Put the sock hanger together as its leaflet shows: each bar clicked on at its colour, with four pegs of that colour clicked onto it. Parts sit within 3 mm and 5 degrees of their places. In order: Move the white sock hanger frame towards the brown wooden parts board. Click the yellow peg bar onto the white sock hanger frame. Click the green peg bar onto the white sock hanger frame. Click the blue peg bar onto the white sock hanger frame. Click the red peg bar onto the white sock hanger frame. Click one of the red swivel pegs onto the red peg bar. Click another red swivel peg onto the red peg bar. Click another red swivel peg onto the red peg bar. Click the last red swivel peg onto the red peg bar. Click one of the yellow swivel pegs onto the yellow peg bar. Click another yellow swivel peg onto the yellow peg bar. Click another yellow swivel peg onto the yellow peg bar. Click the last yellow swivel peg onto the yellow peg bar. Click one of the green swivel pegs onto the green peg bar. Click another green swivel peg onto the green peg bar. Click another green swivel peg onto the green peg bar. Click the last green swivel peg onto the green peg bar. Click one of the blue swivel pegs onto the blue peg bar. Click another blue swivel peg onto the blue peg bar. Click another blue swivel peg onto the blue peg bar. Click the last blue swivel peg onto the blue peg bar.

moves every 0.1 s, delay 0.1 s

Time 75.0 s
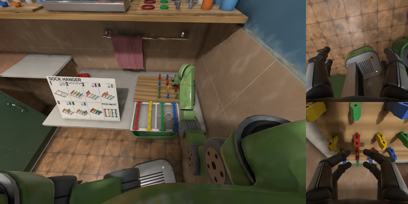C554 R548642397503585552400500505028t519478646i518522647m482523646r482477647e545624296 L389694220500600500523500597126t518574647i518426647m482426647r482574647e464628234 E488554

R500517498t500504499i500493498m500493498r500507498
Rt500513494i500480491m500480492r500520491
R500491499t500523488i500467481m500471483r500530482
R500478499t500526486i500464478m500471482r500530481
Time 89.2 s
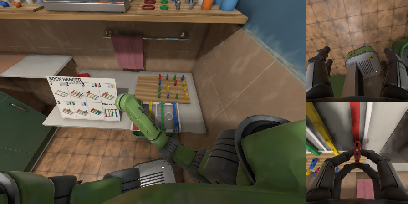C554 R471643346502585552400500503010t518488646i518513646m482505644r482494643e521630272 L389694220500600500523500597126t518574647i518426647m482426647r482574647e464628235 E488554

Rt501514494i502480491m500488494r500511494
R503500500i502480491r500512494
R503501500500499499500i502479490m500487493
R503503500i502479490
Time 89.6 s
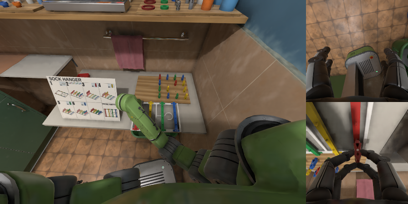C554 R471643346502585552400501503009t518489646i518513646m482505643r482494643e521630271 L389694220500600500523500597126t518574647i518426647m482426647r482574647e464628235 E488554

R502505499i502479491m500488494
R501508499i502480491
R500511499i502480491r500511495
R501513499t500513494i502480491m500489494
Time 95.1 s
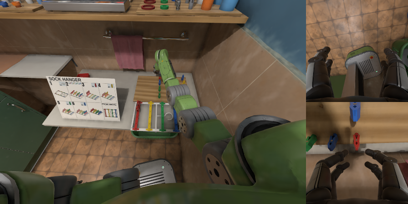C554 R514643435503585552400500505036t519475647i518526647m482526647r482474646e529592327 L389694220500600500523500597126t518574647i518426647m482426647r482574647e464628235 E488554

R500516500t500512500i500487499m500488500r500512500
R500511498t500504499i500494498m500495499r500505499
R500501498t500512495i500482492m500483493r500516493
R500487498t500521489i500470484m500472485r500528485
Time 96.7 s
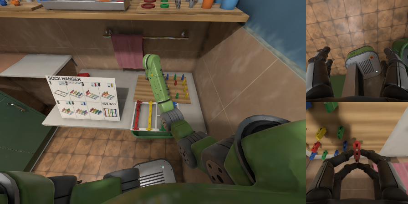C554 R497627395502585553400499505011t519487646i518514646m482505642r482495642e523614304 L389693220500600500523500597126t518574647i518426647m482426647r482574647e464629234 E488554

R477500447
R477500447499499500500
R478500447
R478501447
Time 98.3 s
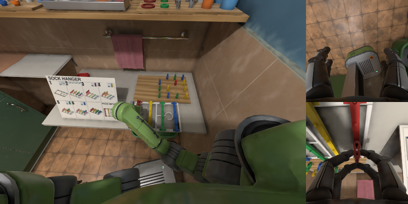C554 R471642334503585552400500504011t519487646i518514646m482505642r482495642e523631266 L389693220500600500523500597126t518574647i518426647m482426647r482574647e464629235 E488554

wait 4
R502499500
hold
R501500500
hold
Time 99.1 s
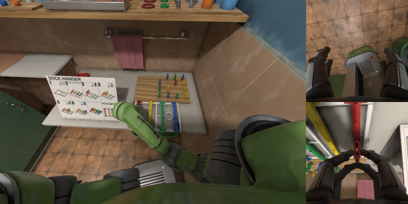C554 R471642334502585552400500504011t519487646i518514646m482505642r482495642e523631266 L389693220500600500523500597126t518574647i518426647m482426647r482574647e464629235 E488554

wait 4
R501499500499498501500
R501499500498497502500
R501502500
R501505500
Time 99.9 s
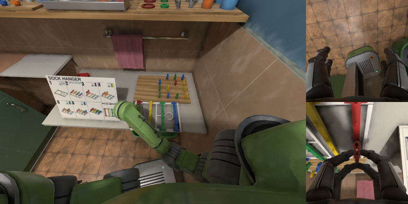C554 R471642334500586551400499502011t519487646i518514646m482505642r482495642e524631266 L389693220500600500523500597126t518574647i518426647m482426647r482574647e464629235 E488554

R501508499
R501510499
R501513499
R501515499i500463478m500475484r500525484
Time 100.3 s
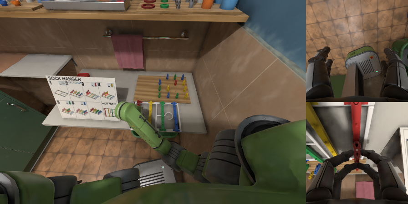C554 R471644334500586551400498502011t519487645i518514646m482505642r482495642e525632266 L389693220500600500523500597126t518574647i518426647m482426647r482574647e464629235 E488554

R501513500
R501508500
R501501500
R501494500
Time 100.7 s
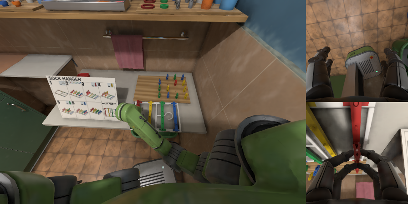C554 R471646334499586551400498502011t518487645i518514646m482505642r482495642e525633266 L389693220500600501523499597126t518574647i518426647m482426647r482574647e464629235 E488554

R501493500
R501494500t500526486i500462477m500474483
R501497499
hold
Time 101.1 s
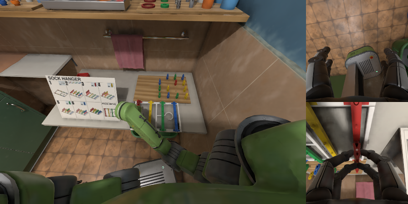C554 R471644334500586551400499502011t519487645i518514646m482505642r482495642e525632265 L389693220500600500523500597126t518574647i518426647m482426647r482574647e465629234 E488554

hold
hold
R501500499t500514494i500479491m500486493r500514493
R501502499t500501500i500499500m500499500r500501500
R501501499t500499500i500501500m500501500r500499500
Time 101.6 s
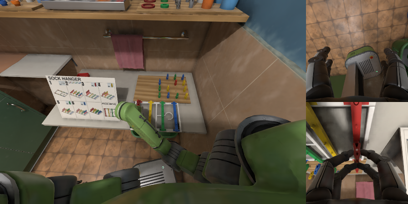C554 R471644334500586551400499502012t519487646i518514646m482505643r482495642e525632266 L389693220500600500523500597126t518574647i518426647m482426647r482574647e464629235 E488554

R501496499t500499499i500501499m500501499r500499499
R501486499t500498499i500501499m500501499r500499499
R502478501t500498500i500502500m500502500r500498500
R511477511t500491500i500508500m500512502r500488502
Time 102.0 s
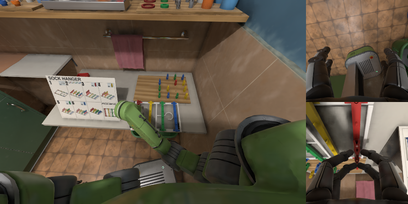C554 R471643334500586551400499502016t519485645i518516646m482507643r482493642e524632266 L389693220500600500523500597126t518574647i518426647m482426647r482574647e464629235 E488554

R523481522t500488501i500512500m500518503r500482503
R532488532i500510500m500517503r500483503
R537494537m500511502r500489502
R539498539t500498500
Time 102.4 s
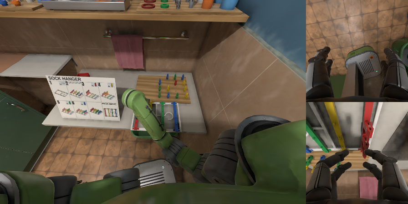C554 R479635342500586551400499502037t519473646i518526646m482523645r482477645e524628270 L389693220500600500523500597126t518574647i518426647m482426647r482574647e464629235 E488554

R540499539
R539499539501501500500m500502500r500498500
R539500539
R539499539
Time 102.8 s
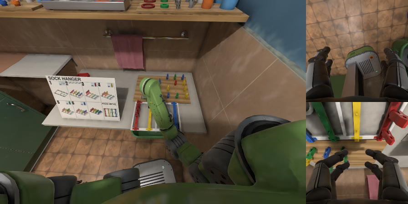C554 R497634361500586551400498502041t519471646i518529646m482528646r482472646e528629277 L389693220500600500523500597126t518574647i518426647m482426647r482574647e464629235 E488554

R539499539501500499500
R539499539
R539499539
R539499539502501500500
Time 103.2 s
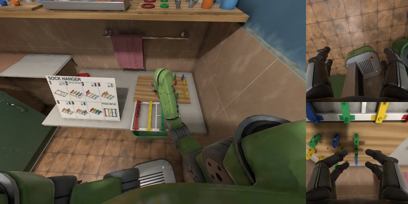C554 R513634378500586551400499502041t519471646i518529646m482529646r482471646e532627287 L389693220500600500523500597126t518574647i518426647m482426647r482574647e464629235 E488554

R538499539
R538499539
R539499539501501499500
R539500539
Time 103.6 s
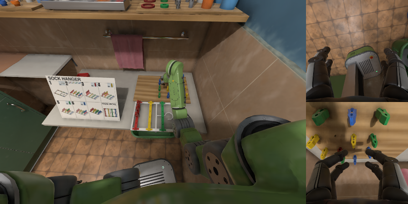C554 R529634395501586551400499503041t519471646i518529646m482529646r482471646e537623297 L389693220500600500523500597126t518574647i518426647m482426647r482574647e464629235 E488554

R536500537
R532502532
R526504527
R518508519
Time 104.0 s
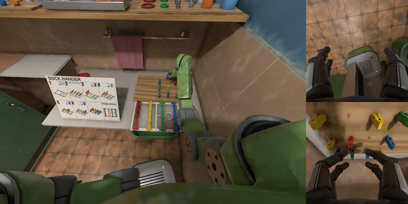C554 R544635410502586551400500503041t519471646i518529646m482529646r482471646e543617308 L389693220500600500523500597126t518574647i518426647m482426647r482574647e464629234 E488554

R511509511
R505507505
hold
hold
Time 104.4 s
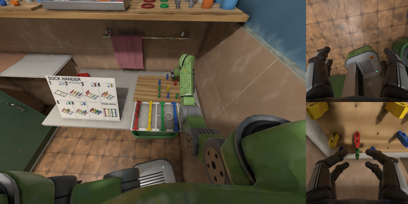C554 R549639415502586552400500503041t519471646i518529646m482529646r482471646e546615311 L389693220500600500523500597126t518574647i518426647m482426647r482574647e464629234 E488554

hold
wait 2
R499499498
hold
R499499499
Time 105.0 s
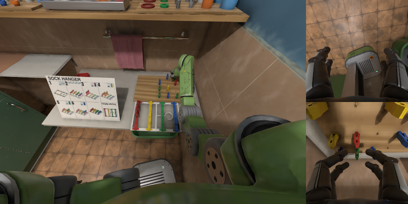C554 R548639415502585552400500503041t519471646i518529646m482529646r482471646e546615311 L389693220500600500523500597126t518574647i518426647m482426647r482574647e464629234 E488554

hold
hold
hold
R500512499t500505500i500495500m500495500r500505500
R500524499t500511500i500489500m500489500r500510500
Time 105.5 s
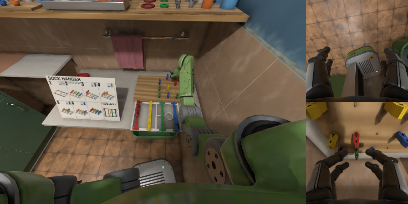C554 R548639415502585552400500503041t519472646i518528646m482529646r482471646e546615311 L389693220500600500523500597126t518574647i518426647m482426647r482574647e464629234 E488554

R500526499t500511500i500489500m500489500r500511500
R501519499t500511500i500489500m500489500r500511500
R500510498501501500500t500504500i500495500m500490500r500510500
R500501498t500504500i500495500m500495500r500504500
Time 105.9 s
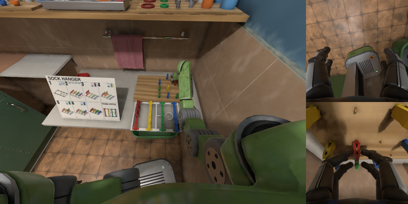C554 R548649415502585552400500504015t519485647i518516647m482516646r482483646e546618309 L389693220500600500523500597126t518574647i518426647m482426647r482574647e464629234 E488554

R500486499t500499500i500501500m500496500r500504500
R500472499t500510496i500485494m500488494r500512495
R497460496t500520490i500471485m500474486r500525486
R493456491t500526486i500465479m500470480r500530480
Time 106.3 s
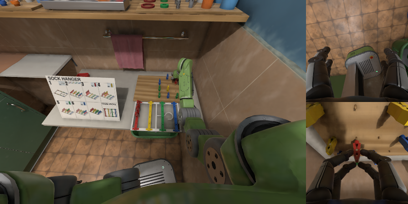C554 R548644415502585553400500504013t519486646i518515646m482509645r482490645e546617309 L389693220500600500523500597126t518574647i518426647m482426647r482574647e464629234 E488554

R482462479t500524488i500467481m500476485r500524485
R472473466t499524488i500467481m500476485r500524485
R466486458t499521489i500468482r500524486
R464494456i500469483m500477487r500523487
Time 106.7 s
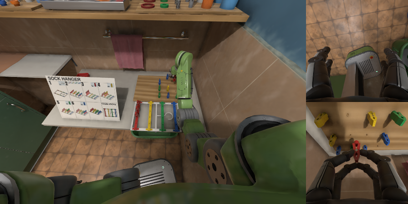C554 R540628404502585553400500504008t518489645i518513645m482504642r482495643e543616308 L389693220500600500523500597126t518574647i518426647m482426647r482574647e464629234 E488554

R463499456t500520490i500470484m500478488r500522488
R463500456t501519490i500471484m500479488
R463501456t501518491i500472485m500480488r500521488
R463501456i500473486m500481489r500520489
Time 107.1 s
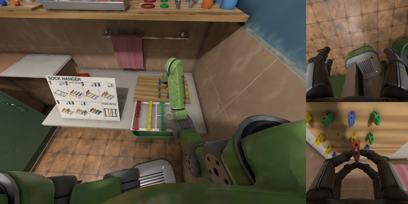C554 R524627386502585553400500504008t519489645i518513645m482504643r482494643e536622296 L389693220500600500523500597126t518574647i518426647m482426647r482574647e464629234 E488554

R463500456t500517491r500519489e489504471 Le500501500
R464500456t499517492i500474487m500482490r500519490
R464500455r500518490
R463501455
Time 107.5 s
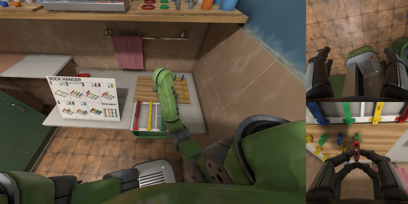C554 R509628368502585553400500504008t518489645i518513645m482505643r482494643e532626284 L389694220500600500523500597126t518574647i518426647m482426647r482574647e464630235 E488554

R463500456499499500500
R464501456t501517492i500475488m500483491r500517491
R464500455t501516492i500476488m500484491
R464500455r500516491
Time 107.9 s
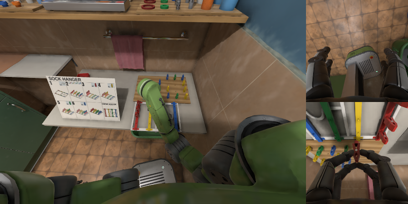C554 R494628350502585553400500504008t518488646i518512646m482505643r482494643e529627274 L389694220500600500523500597126t518574647i518426647m482426647r482574647e464630235 E488554

R463501456i499478489m500485491
R464503456
R466509458
R470516462
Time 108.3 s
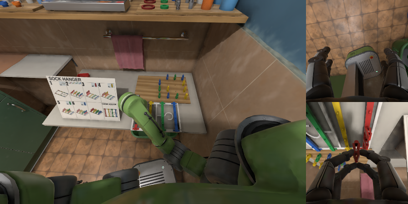C554 R479629332502585553400500504008t519489646i518512646m482505643r482494643e526626266 L389694220500600500523500597126t518574647i518426647m482426647r482574647e464630235 E488554

R478523473
R487526484
R495525493
R499520498
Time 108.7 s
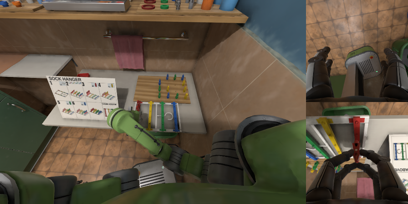C554 R471638322503585553400501504008t519489646i518512646m482505643r482494643e525629262 L389694220500600500523500597126t518574647i518426647m482426647r482574647e465630235 E488554

R501512500
hold
hold
hold
hold
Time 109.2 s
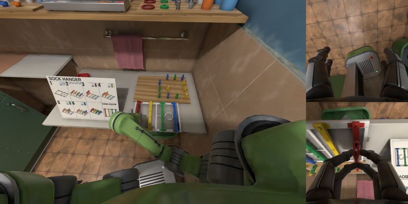C554 R470643322502585552400500504008t519489646i518512646m482505643r482494643e526632261 L389694220500600500523500597126t518574647i518426647m482426647r482574647e464630235 E488554

hold
R502500500
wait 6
R500500500
R500501501
R500503501
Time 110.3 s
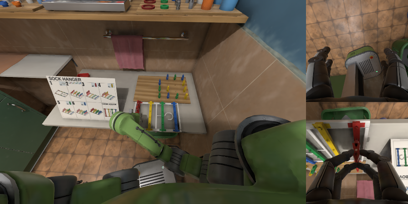C554 R470643322502585552400500504008t519489646i518512645m482505643r482494643e526632261 L389694220500600500523500597126t518574647i518426647m482426647r482574647e464630235 E488554

R501505500
R501508499
R501511499
R501513499
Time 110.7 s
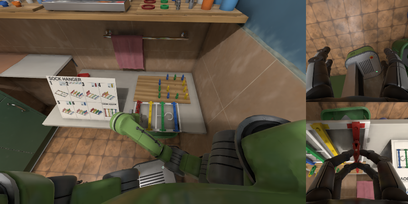C554 R470645322502585553400500504008t519489646i518512645m482505643r482494643e527633261 L389694220500600500523500597126t518574647i518426647m482426647r482574647e464630235 E488554

R501515500t500517492i500476489m500483491r500517491
R501512500t500518491i500475488m500482490r500518490
R501509500499500499500i500474487m500481489r500519489
R501501500t500519491
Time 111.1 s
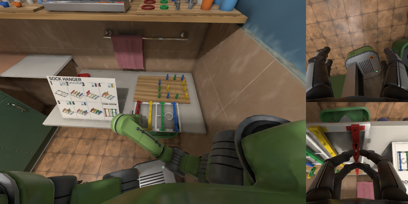C554 R470647323502585553400500504008t518488646i518512645m482505643r482494643e527635261 L389694220500600501523499597126t518574647i518426647m482426647r482574647e464630235 E488554

R501494500t500520490i500473486m500480488r500520488
R501493501i500472485r500521488
Rr500520489
hold
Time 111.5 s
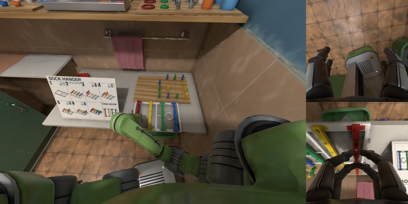C554 R470645322502586552400501504009t518488646i518513645m482505643r482495643e527633261 L389694220500600500523500597126t518574647i518426647m482426647r482574647e465630235 E488554

hold
Rt500520490i500472486m500481489r500519489
hold
Rt500515493i500479490m500486492r500514492
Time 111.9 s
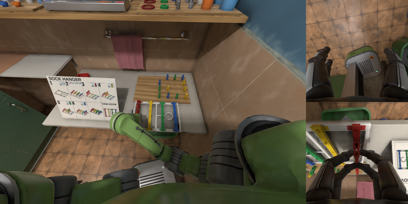C554 R470645322502585552400501504010t518487646i518513646m482505643r482494643e527633261 L389694220500600500523500597126t518574647i518426647m482426647r482574647e464630235 E488554

R501501499t500505498i500492497m500495498r500505498
R501502499t500499500i500500499m500501500r500499500
R501500499i500500499m500501500r500499500
R501496499t500499500i500501500m500501500r500499500
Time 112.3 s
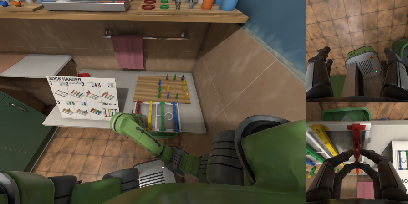C554 R470646322502585552400501504014t518485647i518515646m482506643r482493644e527634261 L389694220500600500523500597126t518574647i518426647m482426647r482574647e464630235 E488554

R501487499t500498500i500501500m500502500r500498500
R502478501t500495500i500505500m500508501r500493501
R510477511t500489500i500511500m500516502r500485502
R519480523t500489499i500512500m500518502r500483502
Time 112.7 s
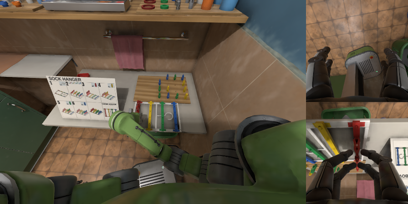C554 R471641322502585552400501503019t518482647i518517646m482509644r482490644e526631261 L389694220500600500523500597126t518574647i518426647m482426647r482574647e464630235 E488554

R527488533t500492500m500514502r500487502
R532494539r500492501
R534498541
R534499541
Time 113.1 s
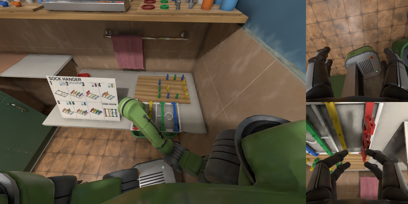C554 R480635335502586552400501503041t518471647i518529646m482527646r482473646e527630266 L389694220500600500523500597126t518574647i518426647m482426647r482574647e464630235 E488554

R534500540m500501500
R534499541
R534499541
R534499541
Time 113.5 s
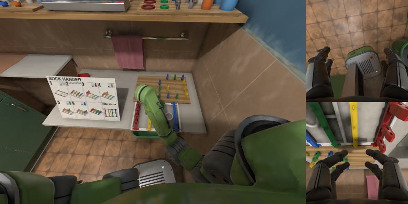C554 R494635353502586552400500503042t518471647i518529646m482528646r482472646e529631273 L389694220500600500523500597126t518574647i518426647m482426647r482574647e464630235 E488554

R534499541
R534499541
R533499540
R533499540
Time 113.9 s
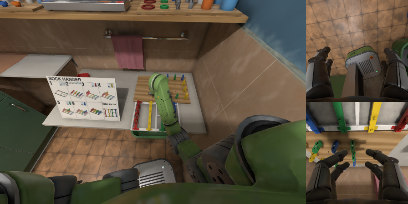C554 R508635370502586551400500504042t518471647i518529646m482529646r482472646e531629283 L389694220500600500523500597126t518574647i518426647m482426647r482574647e464630235 E488554

R533500540501501501500
R532501539
R529502534
R524504528
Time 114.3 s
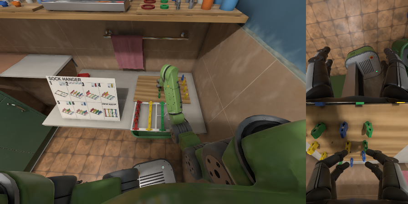C554 R520635385502586552400500504042t518471647i518529646m482529646r482472646e535626294 L389694220500600500523500597126t518574647i518426647m482426647r482574647e464630235 E488554

R516508520
R510510512
R504507505
R501502501
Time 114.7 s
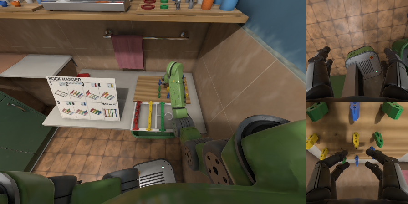C554 R530639397502586552400500504042t518471647i518529646m482529646r482472646e538624299 L389694220500600500523500597126t518574647i518426647m482426647r482574647e464630234 E488554

hold
hold
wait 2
R499499498
hold
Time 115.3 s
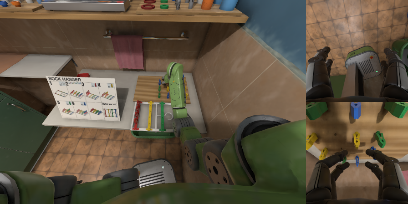C554 R530639397502585552400500504042t518471647i518529646m482529646r482472646e538625299 L389694220500600500523500597126t518574647i518426647m482426647r482574647e464630234 E488554

hold
hold
R500512499t500506500i500495500m500495500r500505500
R500524499500500499500t500512500i500490500m500489500r500511500
